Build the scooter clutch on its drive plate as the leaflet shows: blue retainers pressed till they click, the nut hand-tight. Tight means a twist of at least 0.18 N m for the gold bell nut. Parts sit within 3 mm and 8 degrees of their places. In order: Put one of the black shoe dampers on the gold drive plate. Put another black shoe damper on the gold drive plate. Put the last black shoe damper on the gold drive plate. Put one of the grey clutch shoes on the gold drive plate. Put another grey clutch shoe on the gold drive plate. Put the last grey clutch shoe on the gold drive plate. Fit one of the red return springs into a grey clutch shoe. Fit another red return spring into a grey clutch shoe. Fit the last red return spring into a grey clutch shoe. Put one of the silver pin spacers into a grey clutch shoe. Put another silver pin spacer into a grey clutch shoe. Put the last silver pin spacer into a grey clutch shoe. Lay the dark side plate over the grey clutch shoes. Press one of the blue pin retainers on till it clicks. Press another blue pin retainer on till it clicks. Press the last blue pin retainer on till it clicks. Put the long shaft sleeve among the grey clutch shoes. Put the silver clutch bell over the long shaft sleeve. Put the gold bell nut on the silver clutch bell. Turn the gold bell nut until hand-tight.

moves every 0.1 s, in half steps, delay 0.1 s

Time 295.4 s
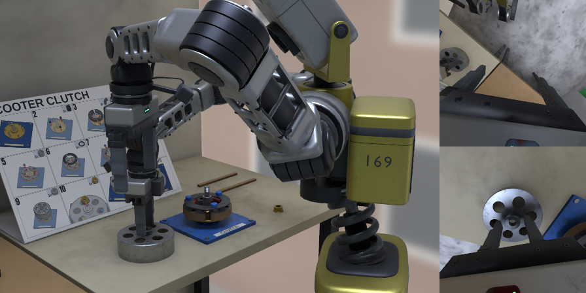C516 R456643571500600499521501598046e499570626 L464584490500600500472500404110e500522428

hold
R500500500500500500460
R500500500500500500460
R500500500500500500469
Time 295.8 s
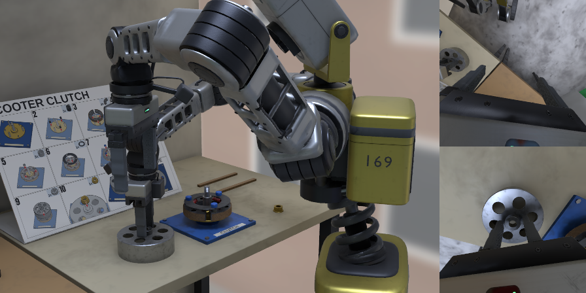C516 R456644571500600499521501598031e499570626 L464584490500600500472500404110e500522428

hold
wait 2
R505476503500498500500
R510448511500496500500
R522422525500490502500
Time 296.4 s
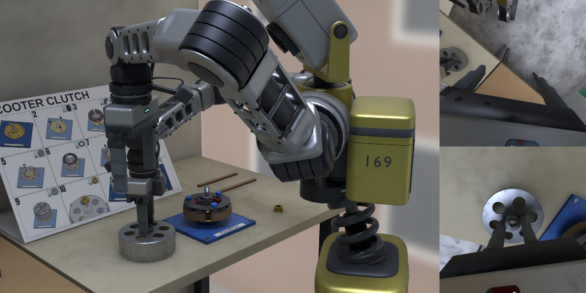C516 R457641572500600499520500598032e500570627 L464584490500600500472500404110e500522428

R539410541500486500500e539444545
R546410550500482500500
R551414553500480500500
R553416555500480500500
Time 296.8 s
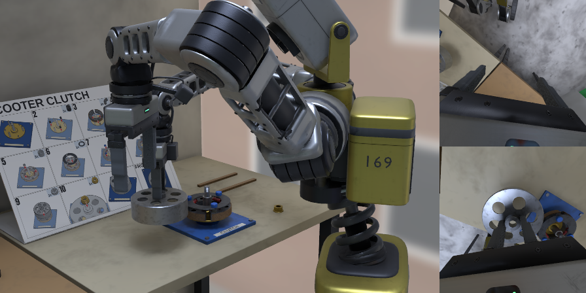C516 R467620582500600499507501600032e511558639 L464584490500600500472500404110e500522428

R553418557500480500500
R555420556502480500500
R557426558500480500500
R560442564500476500500
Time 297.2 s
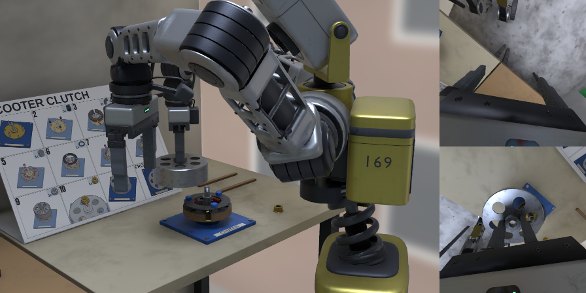C516 R478605593500600500493500600032e522553647 L464584490500600500472500404110e500522428

R563468567500476498500
R551522555500480498500
R534572535500486500500
R517596518e526534512
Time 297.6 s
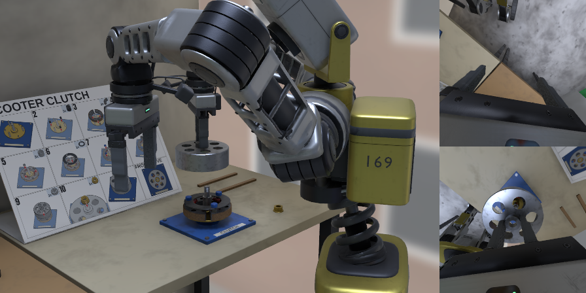C516 R489605605500600499477501597032e540556655 L464584490500600500472500404110e500522428

R507592507e507526503
R502570502
R502544500
R502518500
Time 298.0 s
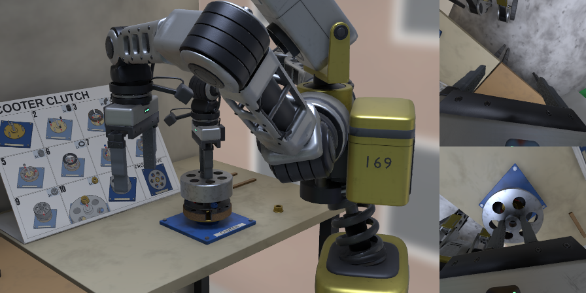C516 R491624607500600499476501597032e543563657 L464584490500600500472500404110e500522428

hold
hold
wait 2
R500502498
R500506498502498500500
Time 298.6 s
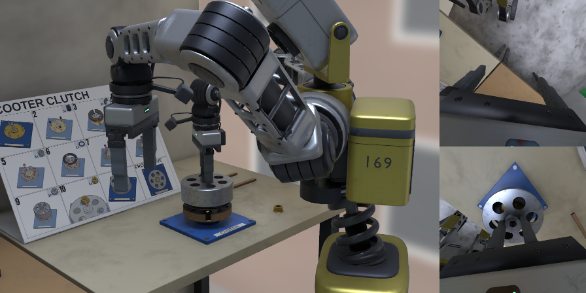C516 R491626607500600499476501597032e543564657 L464584490500600500472500404110e500522428

R500506498
R500506498
R500510500
R500516500
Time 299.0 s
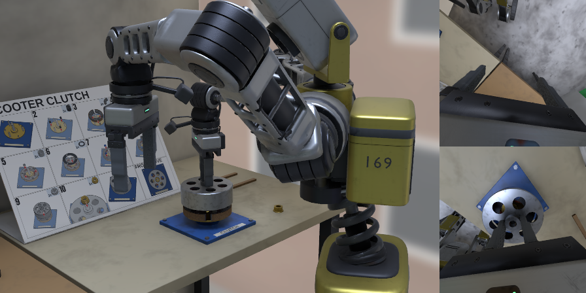C516 R491628607500600500475500597032e542565657 L464584490500600500472500404110e500522428

R500520500
R500524500
R500518500
R500512498
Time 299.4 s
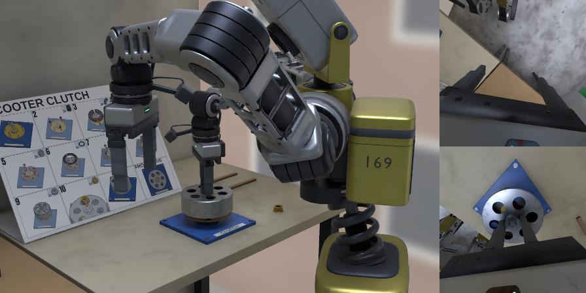C516 R491633607500600500475500597032e542566657 L464584490500600500472500404110e500522428

hold
hold
hold
R500500500498500500510
R500500500498500500505
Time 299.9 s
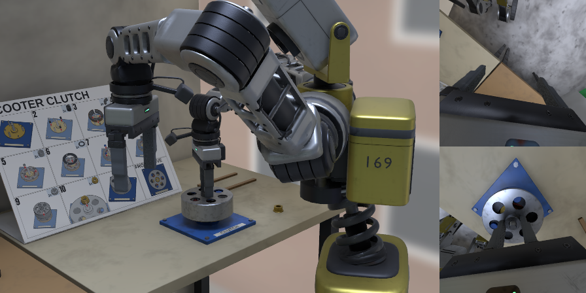C516 R491635607500600500475500597032e541567657 L464584490500600500472500404110e500522428

hold
hold
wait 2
R502480500
R506460501502504498500
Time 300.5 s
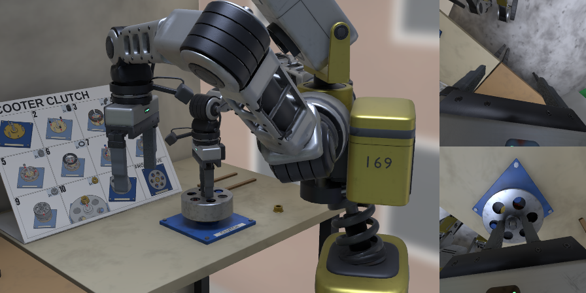C516 R491635607500600499475501597037e542567657 L464584490500600500472500404110e500522428

R524456511501516496500
R543466520501526494500
R552482524501532492500
R554498524501532492500
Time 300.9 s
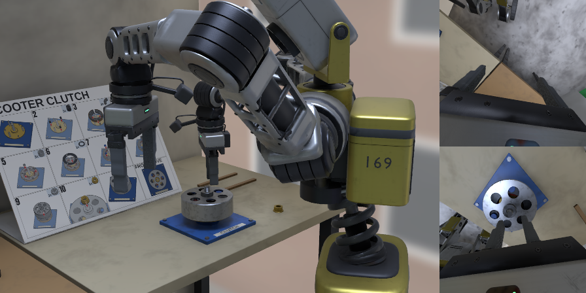C516 R498626609503600500489500599037e550565658 L464584490500600500472500404110e500522428

R556510524500532490500
R556516524500534490500
R556518524498534490500
R556518524499534492500
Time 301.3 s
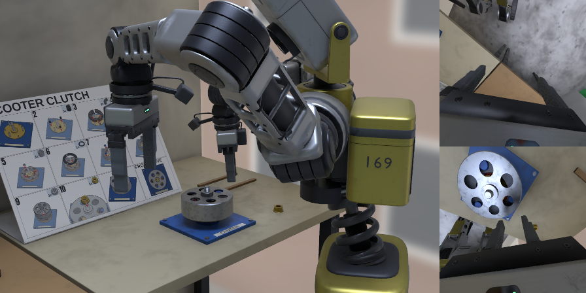C516 R510628615510599498515500599037e564568659 L464584490500600500472500404110e500522428

R556518522499534492500
R554518522498534490500
R554518522497532490500
R554520522497532492500
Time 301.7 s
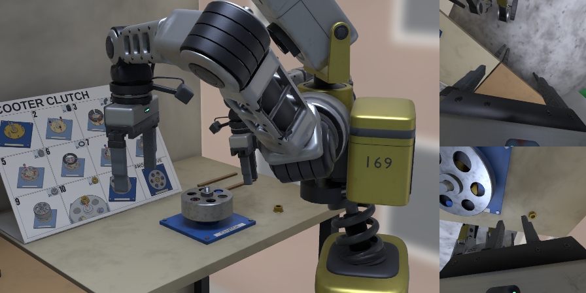C516 R522632620515599493540500592037e579570657 L464584490500600500472500404110e500522428

R554522522497534492500
R554526522497534492500
R550534521495532493500e563506472
R545542517495528495500
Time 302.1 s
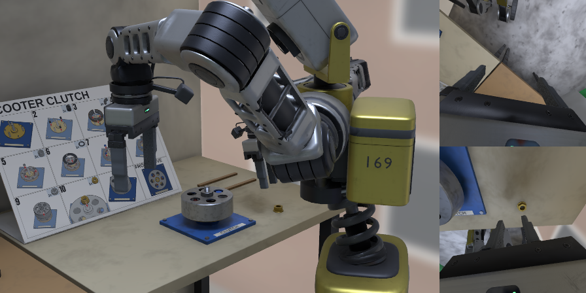C516 R534638624518597486562500578037e594571652 L464584490500600500472500404110e500522428

R526540512497516496500
R511534504500506498500
R502520502
R500506500
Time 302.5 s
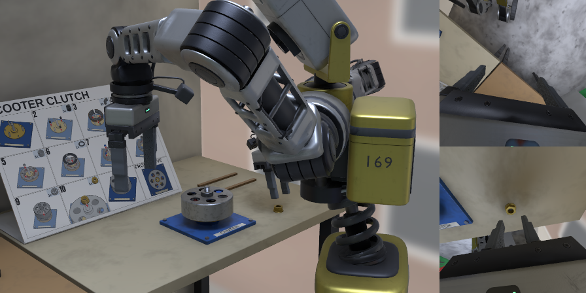C516 R539646626519597482570500571037e596571650 L464584490500600500472500404110e500522428

hold
hold
hold
R496516501500498500500
R494534501
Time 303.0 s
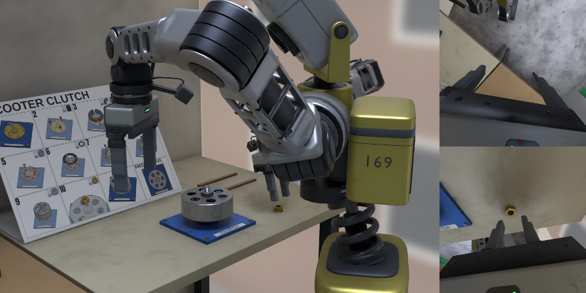C516 R539646627518597482570500571037e596571650 L464584490500600500472500404110e500522428

R496536503500498500500
R498526502
R500514500
hold
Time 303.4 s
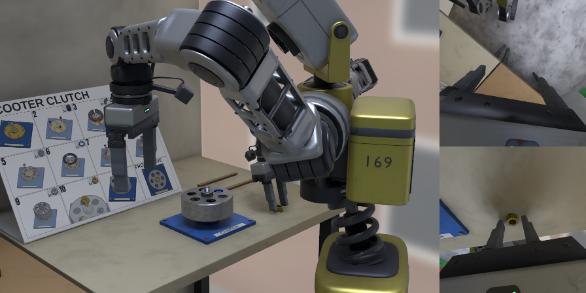C516 R538653627519597482569500572037e592570653 L464584490500600500472500404110e500522428

hold
R500498500500500500463
hold
hold
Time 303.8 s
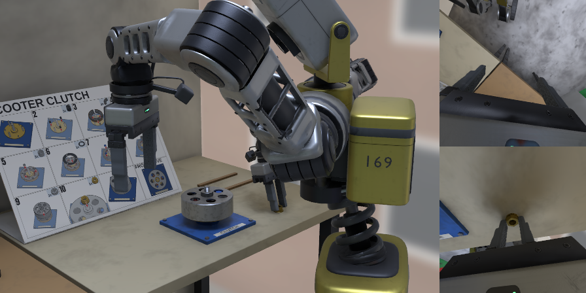C516 R538653627519597482569500572021e592570653 L464584490500600500472500404110e500522428

hold
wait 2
R495482505
R486468512
R464474530500502500500
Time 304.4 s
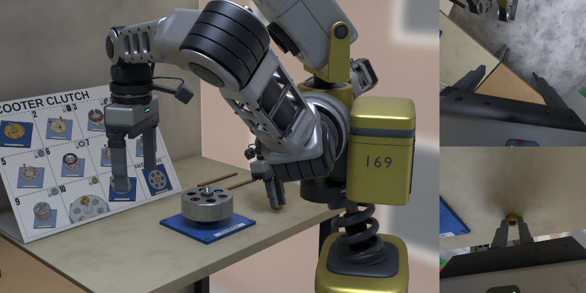C516 R537650628519597482569500572021e592570652 L464584490500600500472500404110e500522428

R448490544
R459510537
R479526519500502500500
R493524507
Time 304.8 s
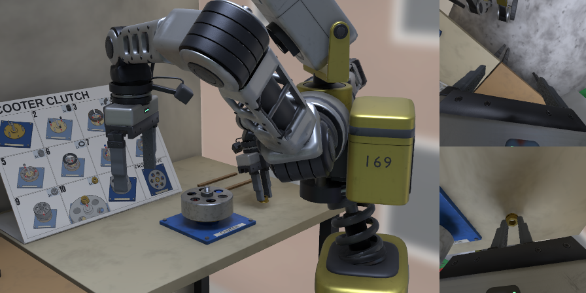C516 R529651635519596482570500571021e584570656 L464584490500600500472500404110e500522428

R498516502
hold
R500502500
hold
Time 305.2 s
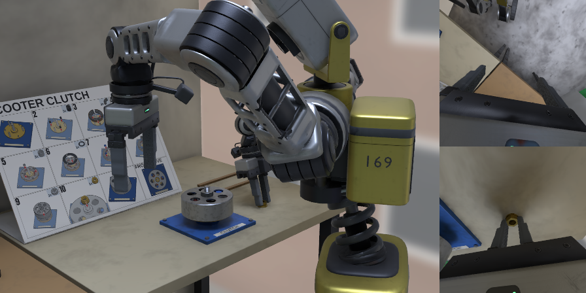C516 R529653636519597482570500571021e583571656 L464584490500600500472500404110e500522428

hold
R500500500500500500515
hold
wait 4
R500480500
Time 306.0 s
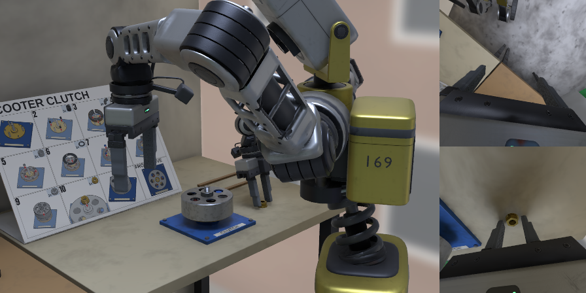C516 R529653636519597482570500571036e583571656 L464584490500600500472500404110e500522428

R500462500503500504500
R500458500512500512500
R500464502519500519500e549506478
R498474502521500521500e549510478
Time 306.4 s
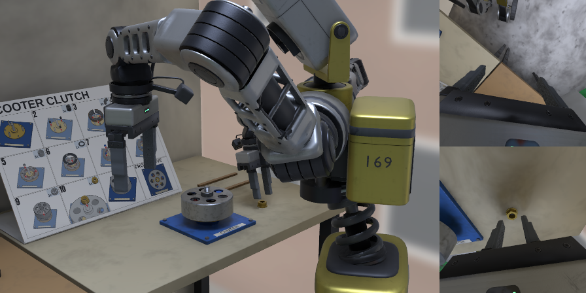C516 R528647636514598486570500571036e588570654 L464584490500600500472500404110e500522428

R498488502519500519500
R500506500512500512500
R500520500505502505500
R500518500
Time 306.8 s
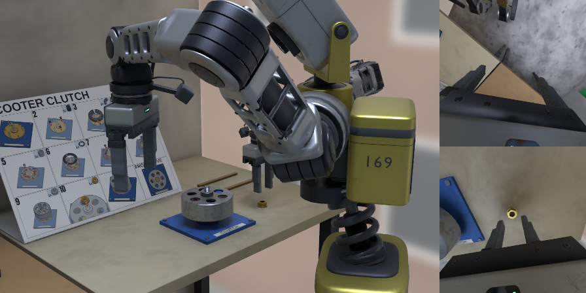C516 R528645636501600500570500571036e596571650 L464584490500600500472500404110e500522428

hold
hold
hold
hold
R498518500500498502500
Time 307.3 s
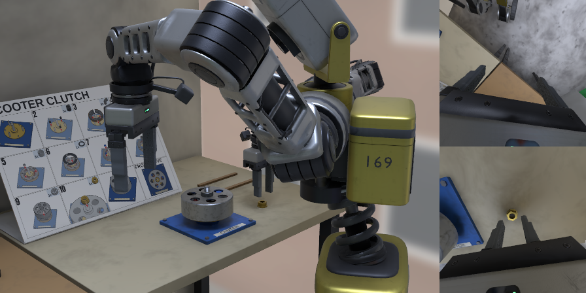C516 R528646636500600500571500571036e596571650 L464584490500600500472500404110e500522428

R496534501
R496534503
R498526502
R500514500
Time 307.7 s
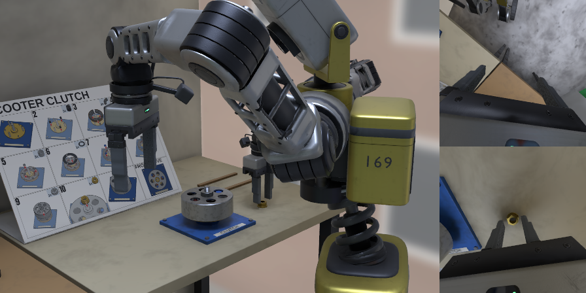C516 R528652636500600500570500571036e593571652 L464584490500600500472500404110e500522428

hold
hold
R500500500500500500464
hold
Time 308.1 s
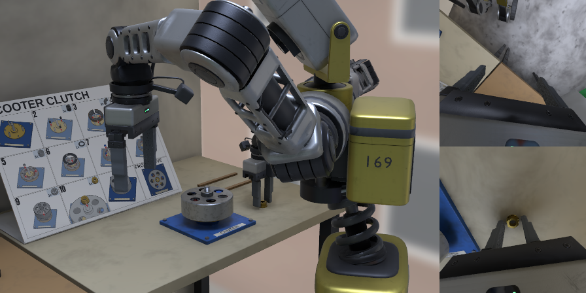C516 R528653636500600500570500571034e593571652 L464584490500600500472500404110e500522428

hold
hold
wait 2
R495480497500498500500
R489458492500496500500
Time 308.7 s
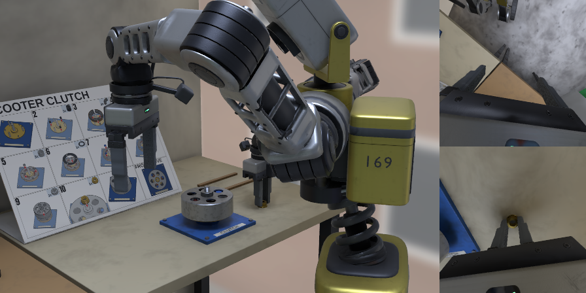C516 R528653636500600500570500571021e593571652 L464584490500600500472500404110e500522428

R472442476500488500500
R454438463500482498500
R442440452500478498500
R438444449500476500500
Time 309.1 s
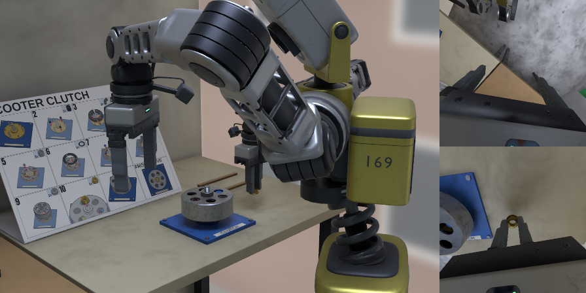C516 R518639629500600500561500579021e584570656 L464584490500600500472500404110e500522428

R435448447500474500500
R433450446500474500500
R431452446500472500500e394472506
R431456446500472500500e397466500
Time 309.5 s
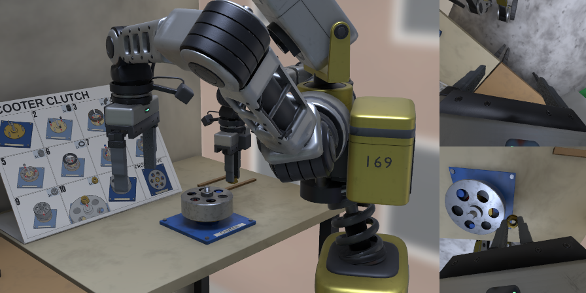C516 R506629618500600500546500589021e567568659 L464584490500600500472500404110e500522428

R433468446500474500500e399470491
R440484451498476500500e413480485
R463506469498484500500
R484522488500488502500
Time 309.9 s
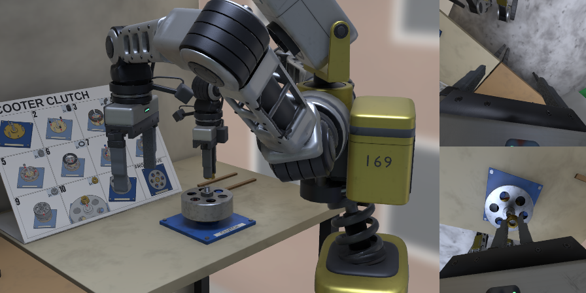C516 R491624607501600500527500596021e543562657 L464584490500600500472500404110e500521428

R496518499500454502500
R500506500500414500500
R500500500500398500500
R500498500500394500500e502496500
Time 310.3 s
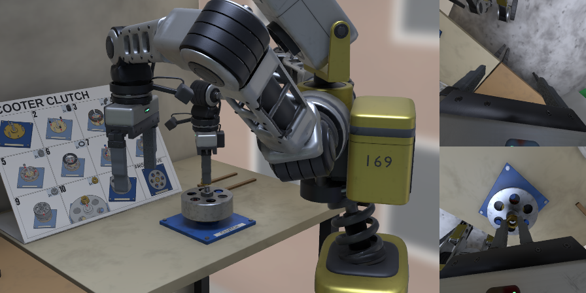C516 R491626607500600500474499597021e542563657 L464584490500600500472500404110e500522428

R502500500500392500500
R500500500500392500500
R500500500500394498500
R500500500500394498500e500498502
